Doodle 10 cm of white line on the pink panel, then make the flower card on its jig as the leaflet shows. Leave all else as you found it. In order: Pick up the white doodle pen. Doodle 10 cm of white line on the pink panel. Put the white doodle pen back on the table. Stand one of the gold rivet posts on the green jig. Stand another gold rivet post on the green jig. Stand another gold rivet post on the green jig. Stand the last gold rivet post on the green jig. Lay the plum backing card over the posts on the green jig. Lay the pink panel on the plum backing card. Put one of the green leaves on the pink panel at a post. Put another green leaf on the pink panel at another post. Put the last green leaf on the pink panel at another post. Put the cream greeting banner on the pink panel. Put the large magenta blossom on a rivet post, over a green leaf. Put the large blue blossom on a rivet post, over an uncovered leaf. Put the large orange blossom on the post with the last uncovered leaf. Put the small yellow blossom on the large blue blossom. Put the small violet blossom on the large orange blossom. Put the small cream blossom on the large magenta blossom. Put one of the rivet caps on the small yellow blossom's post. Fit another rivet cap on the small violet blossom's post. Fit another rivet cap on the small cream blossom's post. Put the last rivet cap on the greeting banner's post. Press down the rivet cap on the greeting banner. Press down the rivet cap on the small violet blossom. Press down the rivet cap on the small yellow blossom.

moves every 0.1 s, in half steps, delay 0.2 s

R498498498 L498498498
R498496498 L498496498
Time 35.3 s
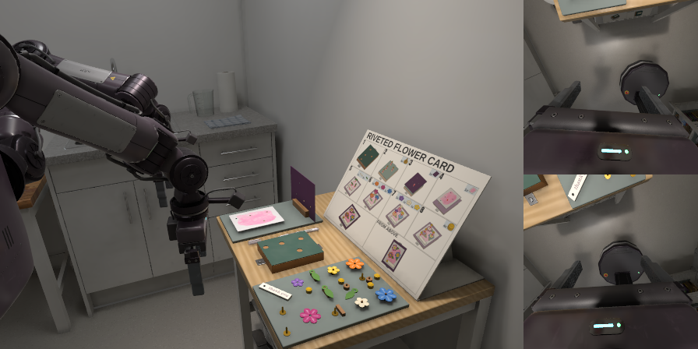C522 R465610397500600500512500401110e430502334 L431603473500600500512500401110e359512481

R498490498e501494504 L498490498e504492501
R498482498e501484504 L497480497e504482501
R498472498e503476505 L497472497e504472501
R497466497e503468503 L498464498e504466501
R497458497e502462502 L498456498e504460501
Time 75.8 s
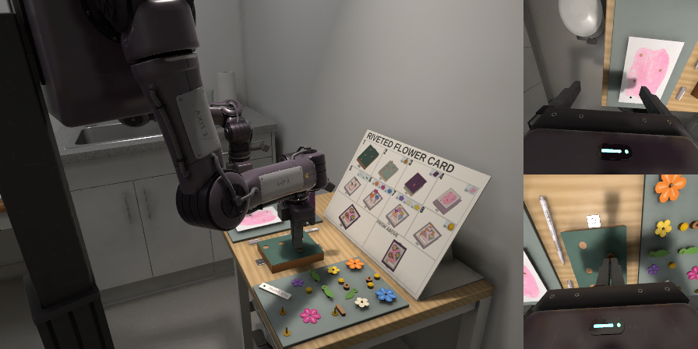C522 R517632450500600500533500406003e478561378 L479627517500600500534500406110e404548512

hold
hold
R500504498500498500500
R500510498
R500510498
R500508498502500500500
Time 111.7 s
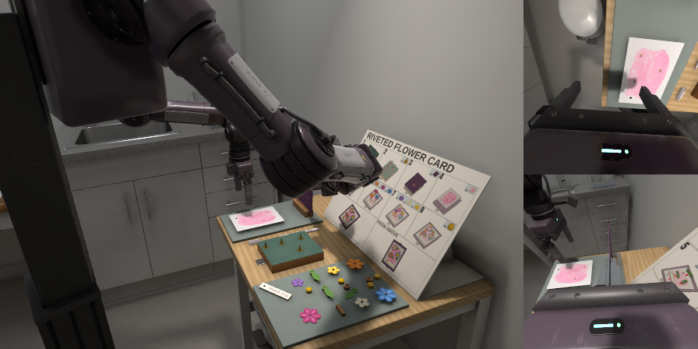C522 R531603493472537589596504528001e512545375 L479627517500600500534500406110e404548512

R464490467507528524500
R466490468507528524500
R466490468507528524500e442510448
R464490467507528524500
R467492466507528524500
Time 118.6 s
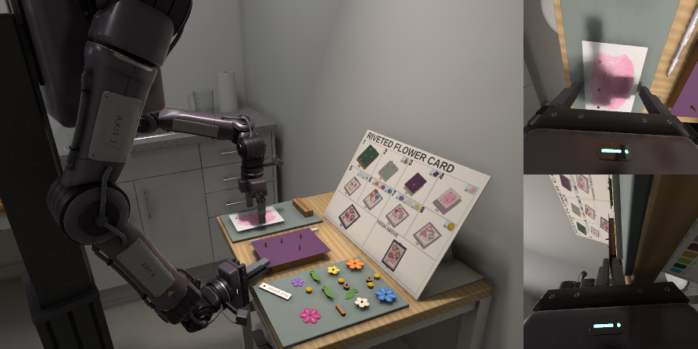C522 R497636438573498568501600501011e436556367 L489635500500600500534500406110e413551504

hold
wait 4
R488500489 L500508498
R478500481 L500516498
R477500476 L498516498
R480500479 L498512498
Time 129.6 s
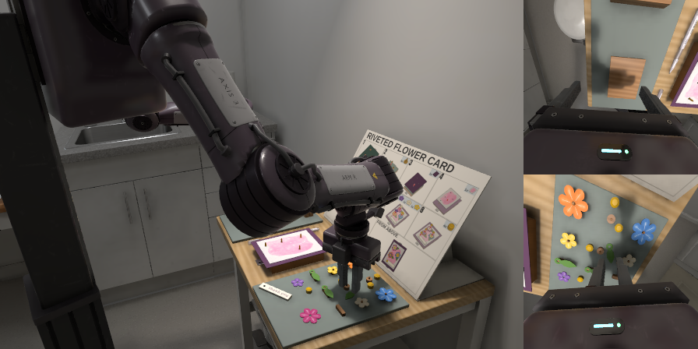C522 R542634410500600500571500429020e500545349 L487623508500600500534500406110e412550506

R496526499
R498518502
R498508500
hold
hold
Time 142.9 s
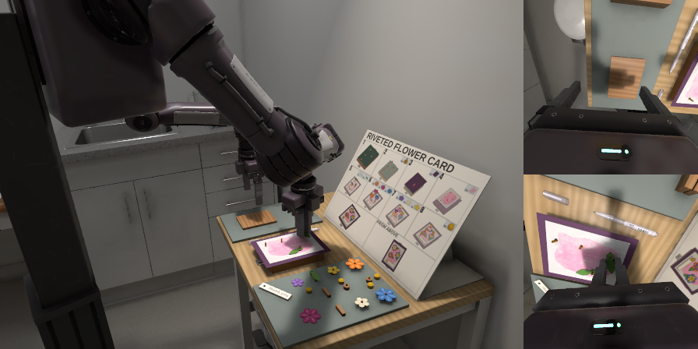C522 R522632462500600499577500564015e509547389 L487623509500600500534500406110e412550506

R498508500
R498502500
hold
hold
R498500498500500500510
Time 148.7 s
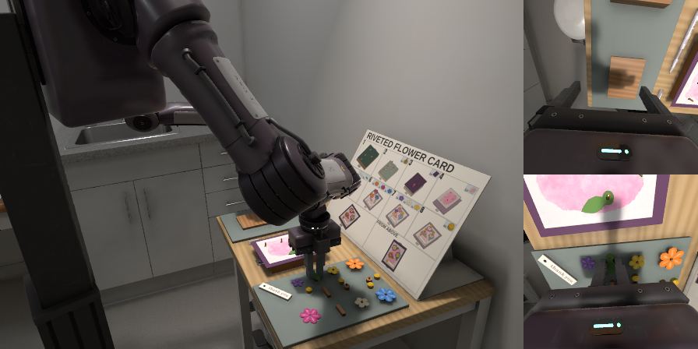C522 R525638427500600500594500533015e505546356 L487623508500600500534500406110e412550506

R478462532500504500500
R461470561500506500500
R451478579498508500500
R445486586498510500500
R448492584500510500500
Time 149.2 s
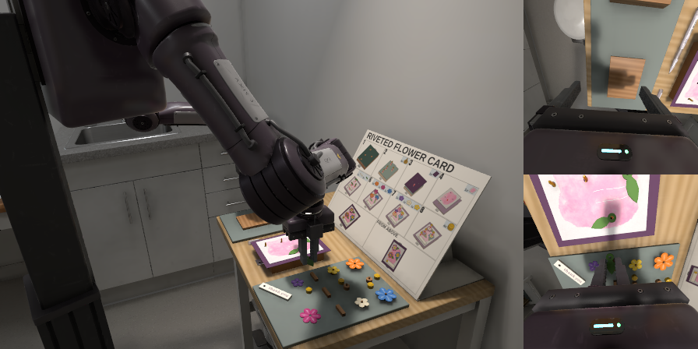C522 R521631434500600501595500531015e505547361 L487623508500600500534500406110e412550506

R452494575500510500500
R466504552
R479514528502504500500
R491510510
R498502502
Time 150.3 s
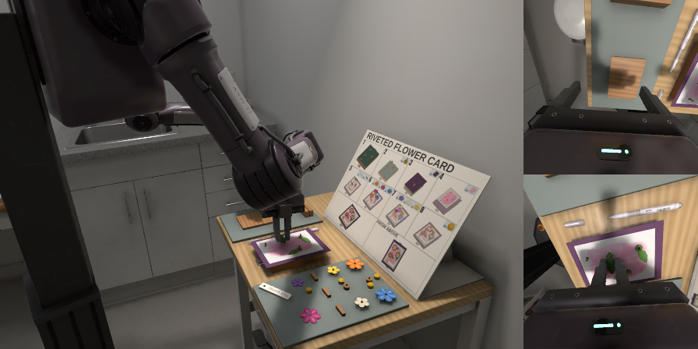C522 R508631457500600500598500522015e500553381 L487623509500600500534500406110e412550506

hold
R498498498
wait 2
R499508496498502498500
R499516496
R498518498500502500500
R498516498
hold
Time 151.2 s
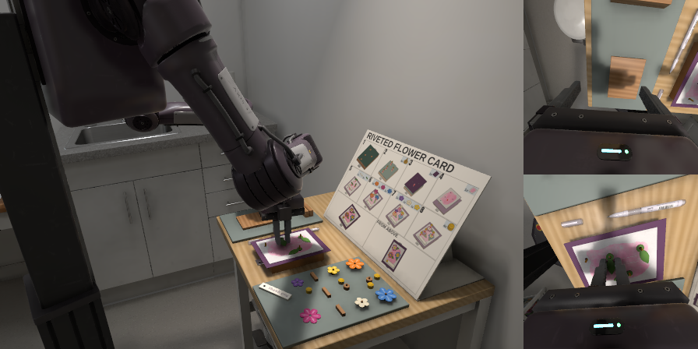C522 R508633456500600500598500521015e500553381 L487623509500600500534500406110e412550506

hold
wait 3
R498500500500500500510
R498500500500500500508
hold
hold
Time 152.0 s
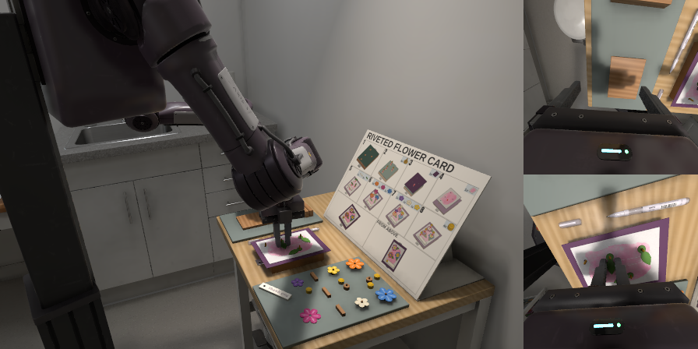C522 R508635456500600500598500520015e500553381 L487623508500600500534500406110e412550506

hold
hold
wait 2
R498482498
R496464491500496500503
R493466470500484500500
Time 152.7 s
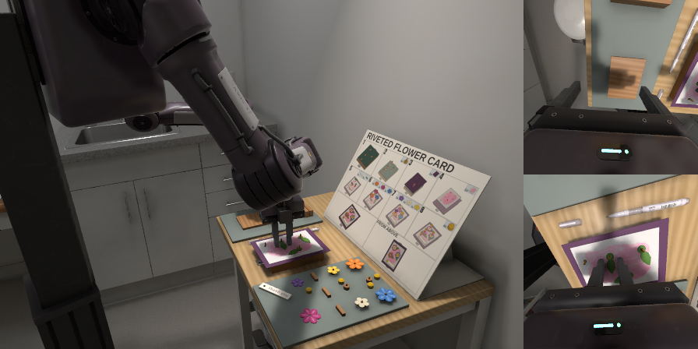C522 R508635456500600500598500520023e500553381 L487623508500600500534500406110e412550506

R488482446500472500500
R485494433500466500500 L498498498
R483502430500464500500
R485504431500462500500e504486439
R485504433500462500500e504482439
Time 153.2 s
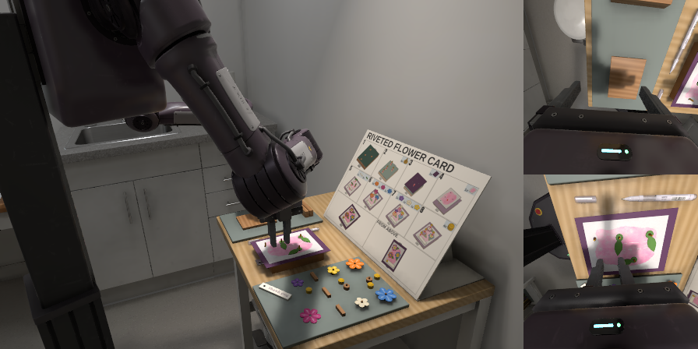C522 R505629446500600500593500538026e501552371 L487623509500600500534500406110e412550506

R485504433500464500500e510474441
R485506433500464500500
R484506435500466500500
R485508439500468500500
R488514456500476500500
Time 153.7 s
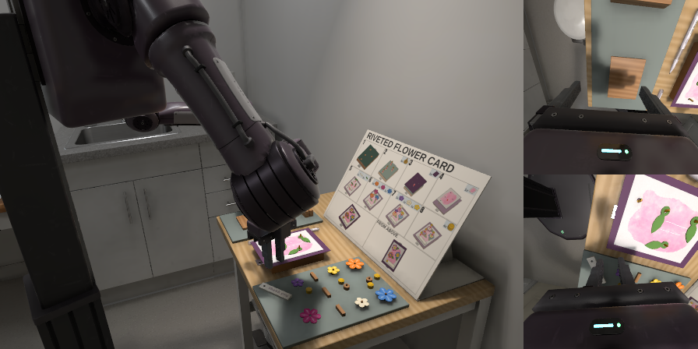C522 R501630427500600500573500568026e503545353 L487623509500600500534500406110e412550506

R494518474500486500500
R496512489
R497504495
R498500500
hold
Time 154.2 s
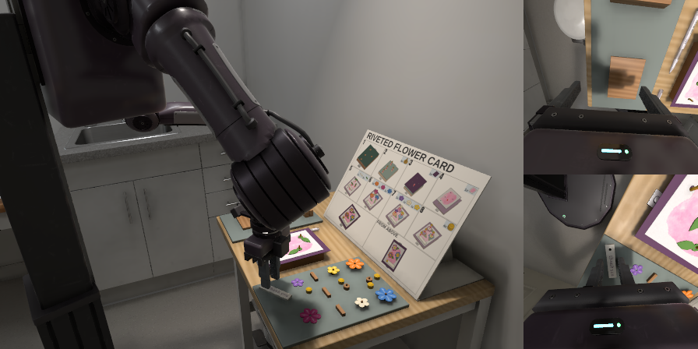C522 R499634417500600500559500581026e504540344 L487623508500600500534500406110e412550506

hold
hold
hold
R498500502
hold
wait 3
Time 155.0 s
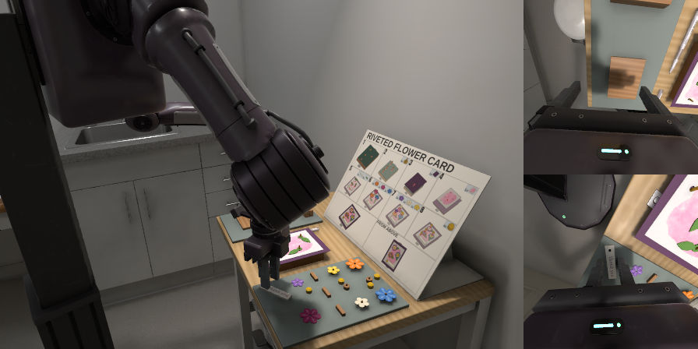C522 R499634417500600500559500581026e504540344 L487623508500600500534500406110e412550506

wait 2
R498512500
R498524500
R498524502
R498518500
R498510500
hold
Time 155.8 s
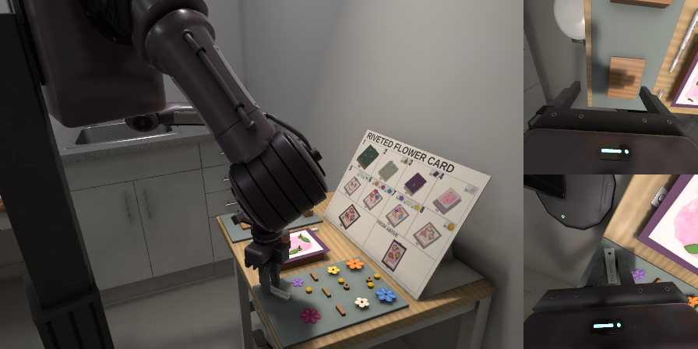C522 R499639417500600500559500581026e503541345 L487623508500600500534500406110e412550506

hold
R496498499500500500488
hold
hold
hold
hold
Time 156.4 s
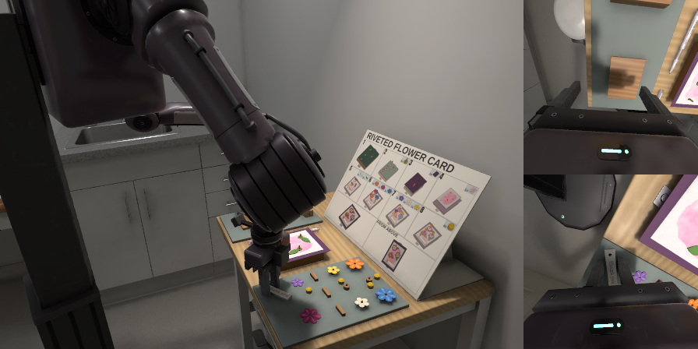C522 R499639417500600500559500581026e503541345 L487623508500600500534500406110e412550506

hold
hold
R500500500500500500496
hold
R498498502
hold
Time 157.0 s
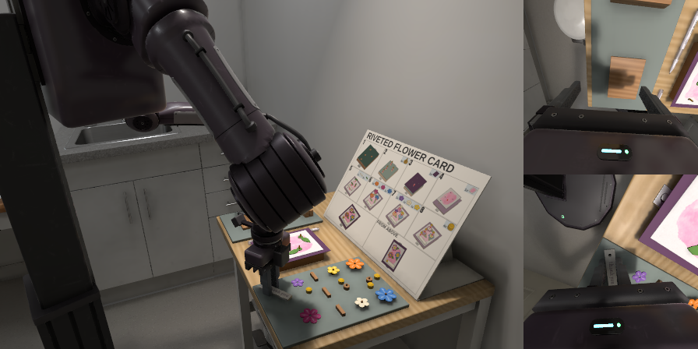C522 R499640417500600500559500581017e503541345 L487623508500600500534500406110e412550506

R498496500
R498480500
R497462505500504500500
R497462530500516500500
R496470554500528500500
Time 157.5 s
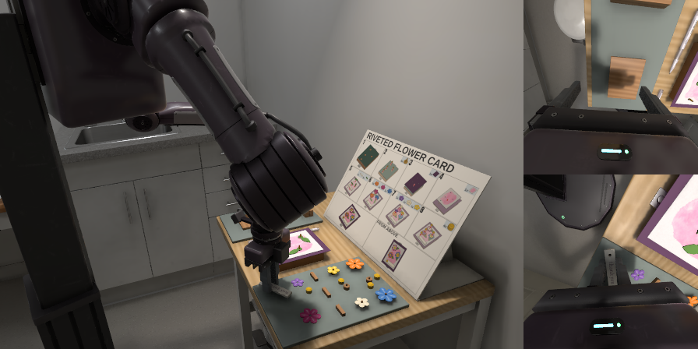C522 R499636418500600500559500581017e503541345 L487623508500600500534500406110e412550506

R495478569500534500500
R496486573498536500500
R496488573498536500500
R496488571500536500500
R495490569500534498500
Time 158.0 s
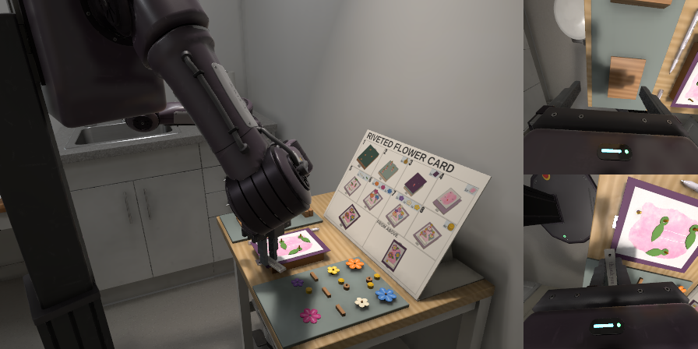C522 R498630434500600500580500560017e500549357 L487623509500600500534500406110e412550506

R496492563500532498500
R496502546500524500500
R498512528500514500500
R498510510
R500502500
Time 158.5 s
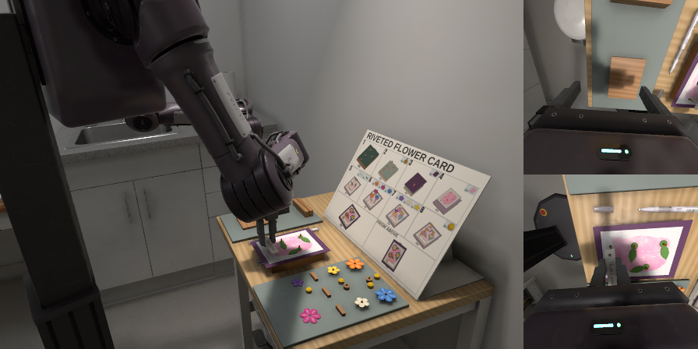C522 R498629451500600500593500536017e496555375 L487623509500600500534500406110e412550506

hold
hold
hold
hold
hold
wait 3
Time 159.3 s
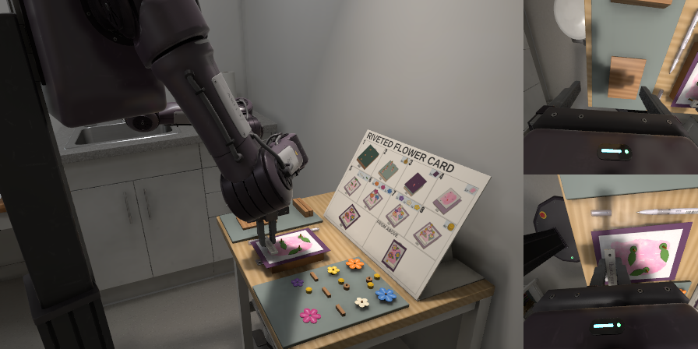C522 R498630452500600500594500534017e496555376 L487623509500600500534500406110e412550506

hold
R498500498500502500500
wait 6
R498508498
R498516498502500500500
R500518498
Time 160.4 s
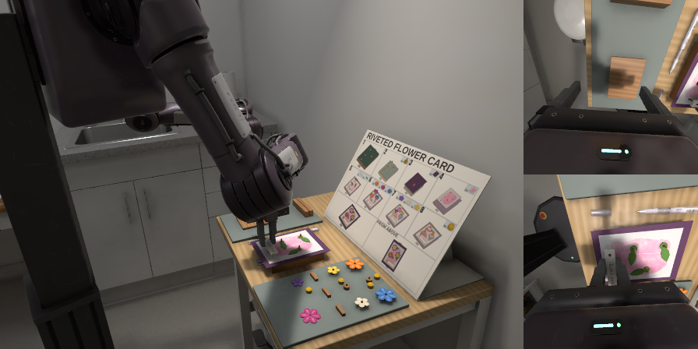C522 R498630452500600500594500534017e496555376 L487623509500600500534500406110e412550506

R500514498
R498508500
hold
hold
hold
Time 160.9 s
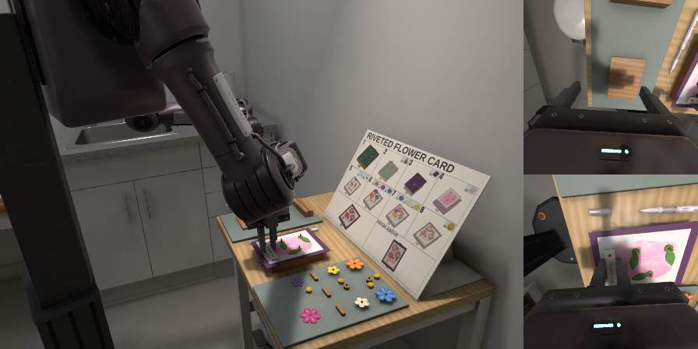C522 R498635451500600500594500534017e497555374 L487623509500600500534500406110e412550506

R498498498500498500510
R498498498500500500508
hold
hold
hold
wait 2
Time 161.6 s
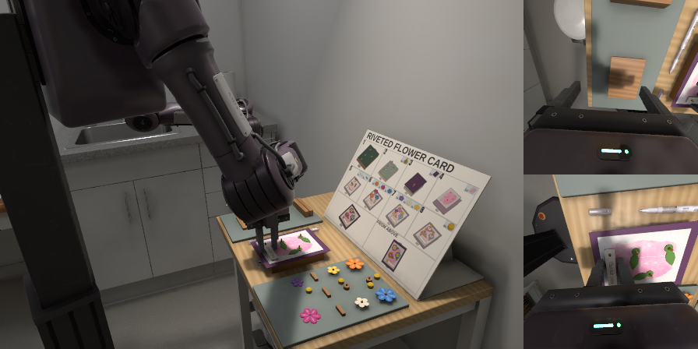C522 R498634451500600500594500534025e497555374 L487623509500600500534500406110e412550506

hold
R498478498
R502462492500504500523
R511468470500516500500
R519484445500528500500
R524494432500534500500
R526500430500536500500
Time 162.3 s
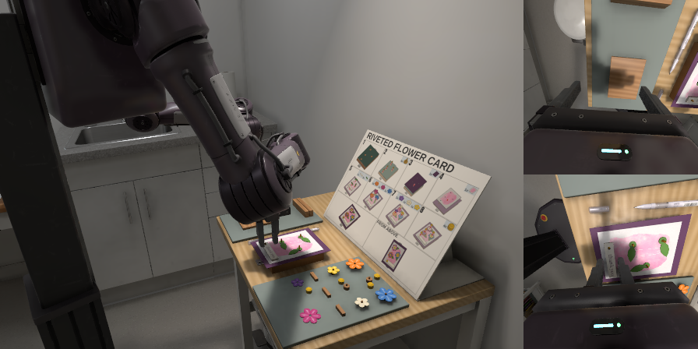C522 R499629449500600501596500528026e496555372 L487623509500600500534500406110e412550506

R526504432500536500500
R526506432500536500500
R526504432500536500500
R526504432500536500500
R526504432500538500500
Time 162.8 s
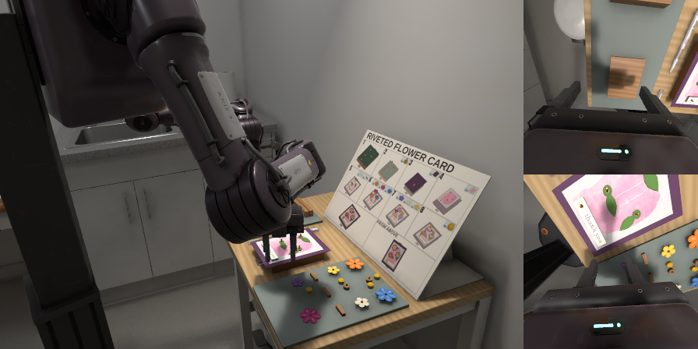C522 R506629429500600501600500494048e494551354 L487623508500600500534500406110e412550506

R526504432500538500500
R526504432500536500500
R523504434500536500500
R523504436500534500500
R522506439500532500500e485478468
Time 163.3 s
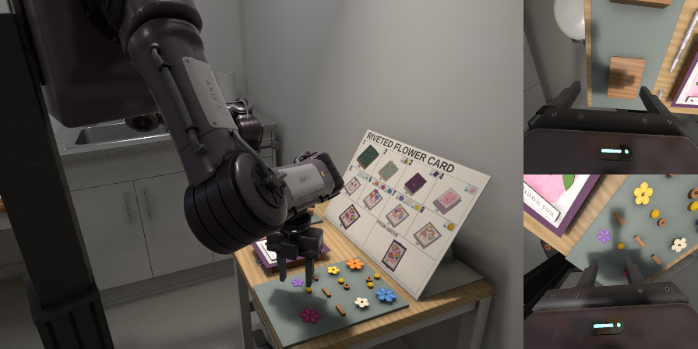C522 R514630410500600501591500459048e491544339 L487623508500600500534500406110e412550506

R517514455500524500500
R508520473498514500500
R503512488
R498504498500502498500
hold
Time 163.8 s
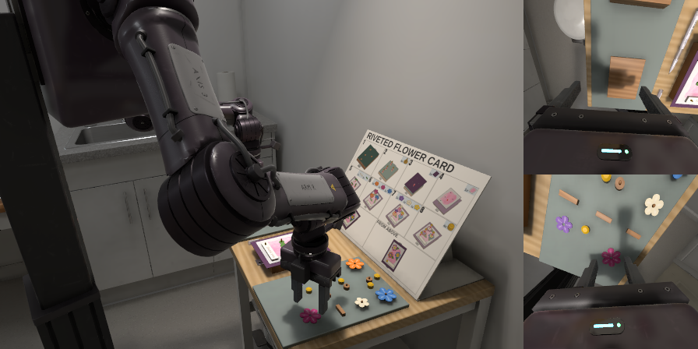C522 R519634396500600500578500437048e488539331 L487623508500600500534500406110e412550506

R496498501500500500500
hold
hold
hold
hold
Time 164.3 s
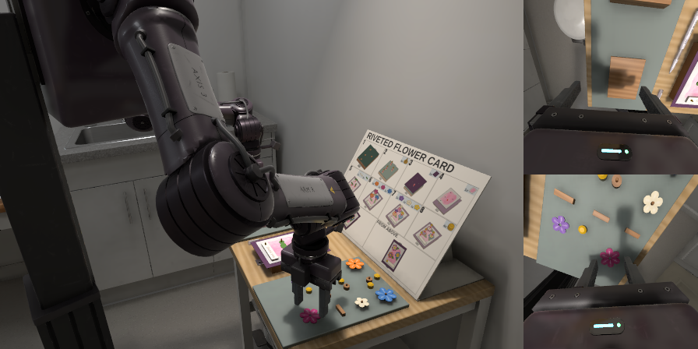C522 R519634396500600500577500437048e488538331 L487623508500600500534500406110e412550506

hold
R496498501
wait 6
R498512502
R498524502
R498524500500502500500
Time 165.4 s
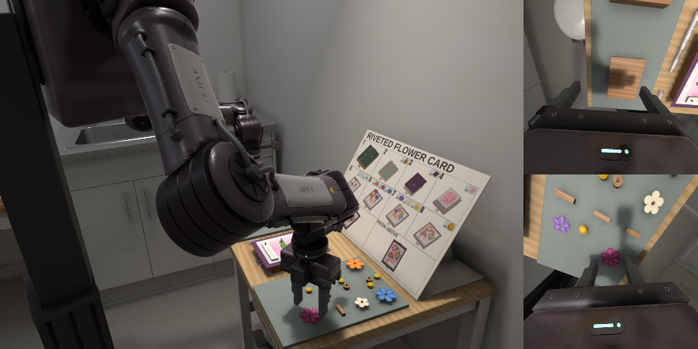C522 R519635396500600500577500437048e488538331 L487623508500600500534500406110e412550506

R498518500
R498510500
hold
R498500500500500498488
hold
